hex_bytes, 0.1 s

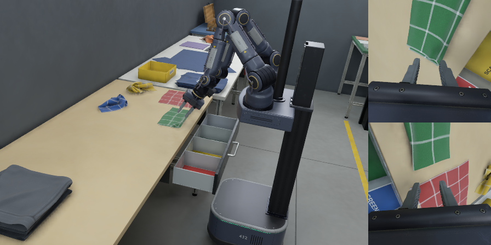R 134 751 1978, -53 82 21, -77 -57 30, 38. L 55 754 1752, -51 86 3, 86 51 -2, 38. Base. Camera 1633, 3 42 91, 100 -8 0

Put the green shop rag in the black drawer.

7B683A7FC85D8027FFA6C8237EB7E37917D77A4A77800800800
